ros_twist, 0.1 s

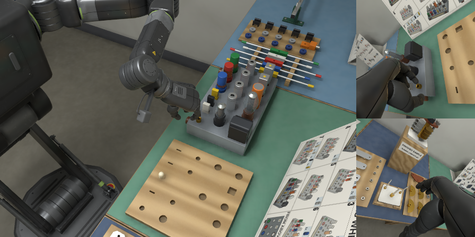R 443 -353 248, 0 0 -100, 98 -19 0, 96, tips 15 -12 123, 21 106 124, 4 106 125, -13 107 122, -28 104 102. L 469 243 110, -10 22 -97, -87 -49 -2, 14, tips 15 -26 124, 15 -67 125, 7 -44 74, -10 -40 66, -22 -39 60. Base. Camera 773 -259 807, -35 54 -77, 84 54 -1

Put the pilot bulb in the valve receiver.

right_twist: {linear: {x: 0.000, y: 0.000, z: 0.000}, angular: {x: 0.00, y: 0.00, z: 0.00}}
right_gripper: {position: 0.096}
right_thumb: {thumb_x: 0.000, thumb_y: 0.000, thumb_z: 0.000}
right_index: {index_x: 0.000, index_y: 0.000, index_z: 0.000}
right_middle: {middle_x: 0.000, middle_y: 0.000, middle_z: 0.000}
right_ring: {ring_x: 0.000, ring_y: 0.000, ring_z: 0.000}
right_little: {little_x: 0.000, little_y: 0.000, little_z: 0.000}
left_twist: {linear: {x: 0.022, y: -0.136, z: -0.020}, angular: {x: -0.13, y: -0.15, z: 0.49}}
left_gripper: {position: 0.014}
left_thumb: {thumb_x: 0.000, thumb_y: 0.000, thumb_z: 0.000}
left_index: {index_x: 0.000, index_y: 0.000, index_z: 0.000}
left_middle: {middle_x: 0.000, middle_y: 0.000, middle_z: 0.000}
left_ring: {ring_x: 0.000, ring_y: 0.000, ring_z: 0.000}
left_little: {little_x: 0.000, little_y: 0.000, little_z: 0.000}
cmd_vel: {linear: {x: 0.000, y: 0.000}, angular: {z: 0.00}}
